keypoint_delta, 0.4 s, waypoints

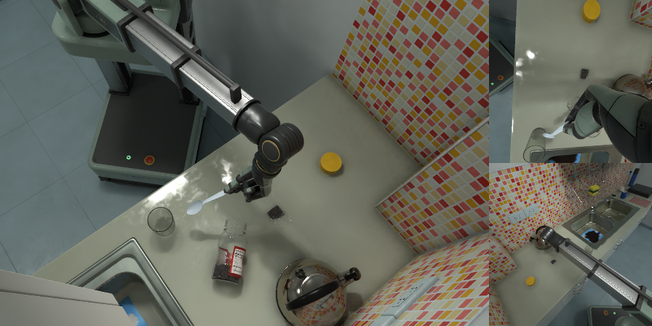R -1 957 300, -81 55 -23, 57 82 -6, 0, tips 15 38 125, 17 51 125, 6 45 64, -10 42 57. Camera 2004, 3 93 36, 100 -3 0

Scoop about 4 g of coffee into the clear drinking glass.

R513551598515465428515475433t502509497i501493498m500500500r500498501
